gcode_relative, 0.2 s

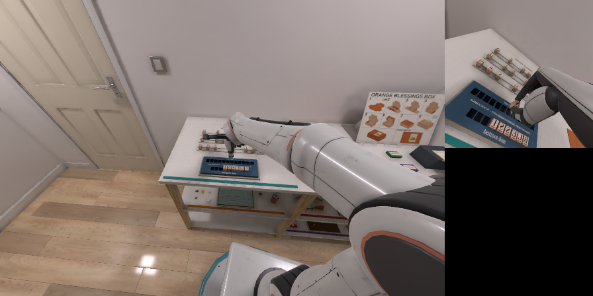R 534 274 89, 1 -1 -100, 98 19 1, 7, tips 21 46 176, 22 83 178, 10 65 89, -15 60 80, -31 60 72. Base. Camera 20 179 633, 69 19 -70, 27 -96 0

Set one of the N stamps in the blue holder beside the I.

G91 G1 X-30.4 Y15.6 Z0.0 A0.0 B0.0 C0.0 S0.0
